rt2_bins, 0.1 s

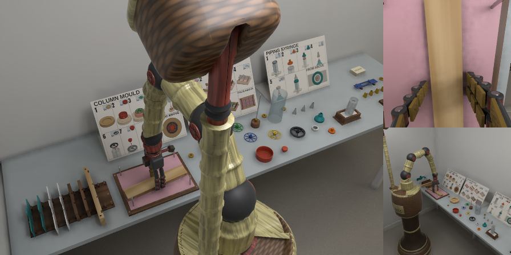R 506 -140 48, 0 0 -100, -94 35 0, 68. Base. Camera -242 515 1317, 46 -55 -69, -77 -64 0

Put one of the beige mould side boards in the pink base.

0 128 128 128 128 128 128 124 128 128 128
